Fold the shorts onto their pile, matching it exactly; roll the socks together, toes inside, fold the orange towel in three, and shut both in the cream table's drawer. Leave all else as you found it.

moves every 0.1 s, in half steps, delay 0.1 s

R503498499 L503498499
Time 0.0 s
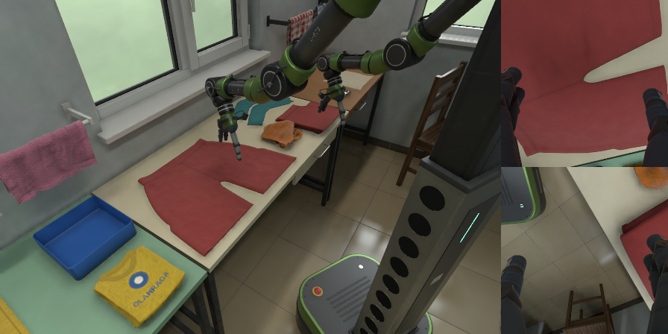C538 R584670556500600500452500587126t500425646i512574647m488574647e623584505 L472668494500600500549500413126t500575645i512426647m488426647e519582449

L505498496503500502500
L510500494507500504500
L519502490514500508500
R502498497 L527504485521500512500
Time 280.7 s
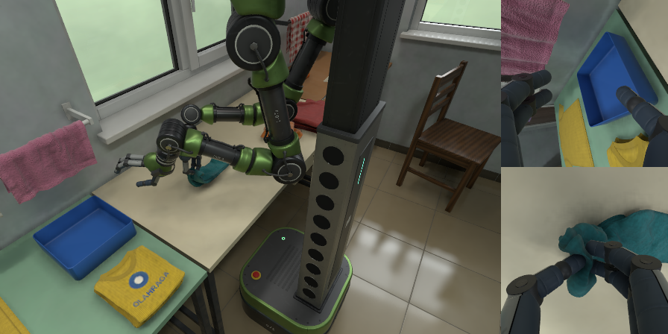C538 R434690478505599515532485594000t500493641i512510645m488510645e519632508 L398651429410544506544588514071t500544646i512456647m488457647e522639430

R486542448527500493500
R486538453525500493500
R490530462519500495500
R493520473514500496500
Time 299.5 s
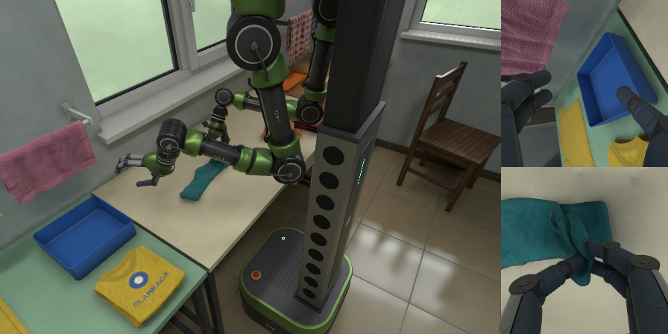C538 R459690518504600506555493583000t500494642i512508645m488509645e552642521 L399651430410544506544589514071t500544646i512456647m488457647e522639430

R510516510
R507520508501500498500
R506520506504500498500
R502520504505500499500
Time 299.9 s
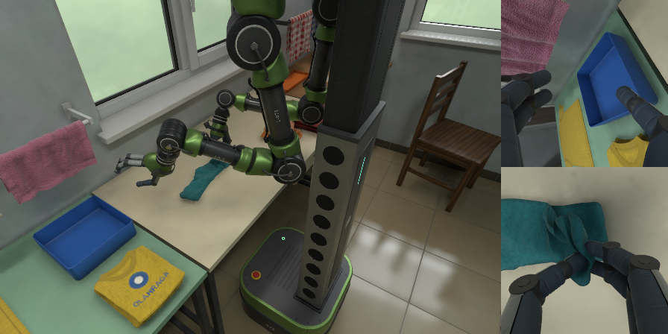C538 R460693520504600506555493583000t500494642i512508645m488509645e553642521 L399651430410544506544589514071t500544646i512456647m488457647e522639430

R502518501506500497500
R498514496508498493500
R493508489512498491500
R488504481515498490500
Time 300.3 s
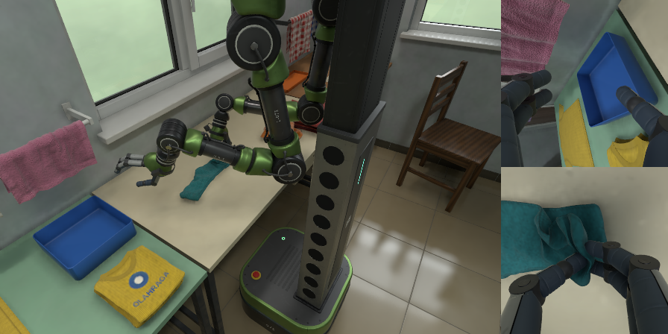C538 R460696520506599510555488583000t500494642i512508645m488509645e552642521 L399651430410544506544589514071t500544646i512456647m488457647e522639430

R483502477517498491500t500518490
R486504476514498492500
R487504479513498494500
R490506481510500494500
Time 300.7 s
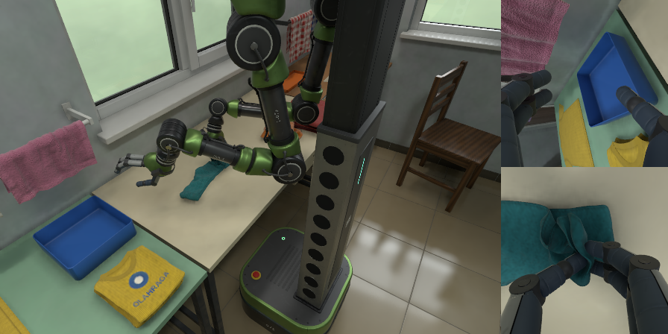C538 R457697516513597520552476582000t500495642i512508645m488509645e545641520 L398651430410544506544589514071t500544646i512456647m488457647e522639430

R490506481510500494500
R491508483507500495500
R491508483507500495500
R494508487506500497500
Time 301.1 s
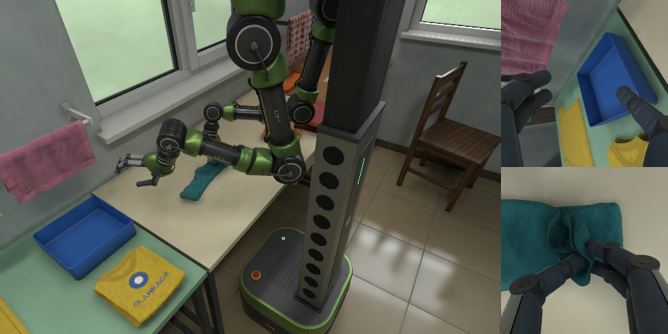C538 R455699513516595526551470580000t500495642i512508645m488509645e541641519 L399651430410544506544589514071t500544646i512456647m488457647e522639430

R496506491
R498502496503500499500
hold
hold
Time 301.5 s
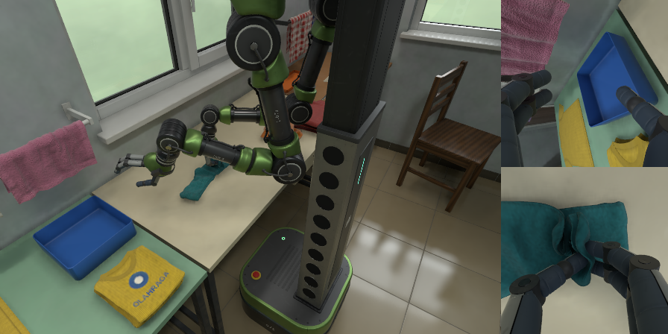C538 R454700512518594529551466579000t500495642i512508645m488509645e539640518 L399651429410544506544589514071t500544646i512456647m488457647e522639430

R503500499
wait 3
R501500498497500501500
R501498498496500502500t500516492i500485493m500485493
R499498497494500503500t500511495i500489495m500489495
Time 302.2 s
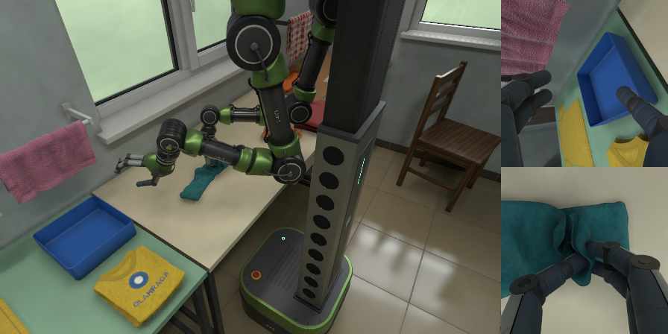C538 R454700511518594528551467579000t500495642i512508645m488509645e539640518 L399651429410544506544589514071t500544646i512456647m488457647e522639430

R499498497493500505500t500509496i500491496m500491496
R499498495490500506500t500505498i500494497m500494497
R499498495489500507500t500495502i500502500m500501500
R497498494489500507500t500489503i500506501m500506501
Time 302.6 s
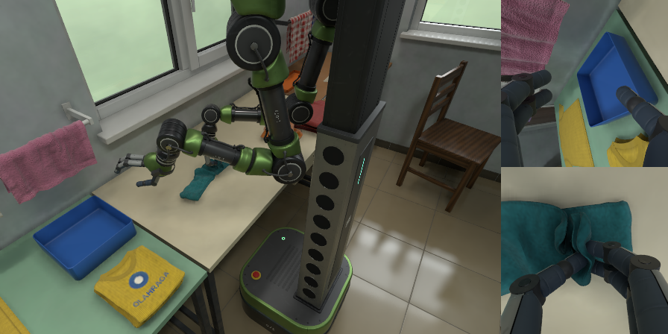C538 R453700510515596523552472581000t500494642i512509645m488509645e540640518 L399651430410544506544589514071t500544646i512456647m488457647e522639430

R497498494489500507500t500488503i500507501m500507501
R498498492488500509500t500488502i500510501m500509501
R498496492485500510500t500494501i500506501m500506501
R497496494485500510500t500495500i500505500m500506500
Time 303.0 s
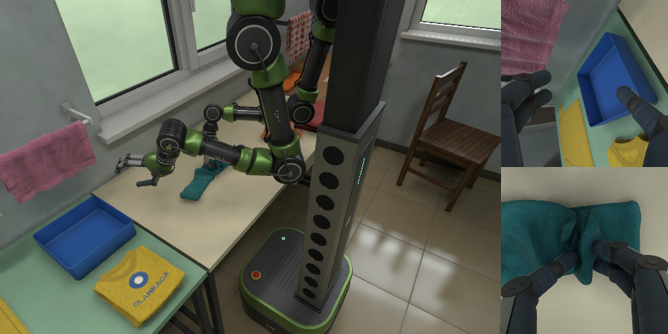C538 R452700509509598515553483583021t500481645i512519647m488518646e543641519 L399651429410544506544589514071t500544646i512456647m488457647e522639430

R497496494485500510500t500496500i500504500m500505500
R497498494486500508500t500495500i500504500m500505500
R498496492485500510500t500496500i500504500m500504500
R498496492485500510500t500496500i500504500m500504500
